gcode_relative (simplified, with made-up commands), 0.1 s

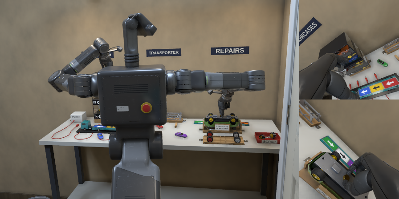R 450 -482 103, -1 0 -100, 100 2 -1, 4, tips 15 33 124, 16 60 125, 7 44 64, -10 41 57, -21 41 52. L 475 194 365, 0 0 -100, -100 0 0, 96, tips 15 12 123, 21 -106 124, 4 -106 125, -13 -107 122, -28 -104 102. Base. Camera -1241 -144 669, 96 6 -26, 5 -100 -5

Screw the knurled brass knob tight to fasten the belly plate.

T1 G91 G1 X0.4 Y-0.7 Z0.0 A0.1 B0.0 C-8.1 S0.0
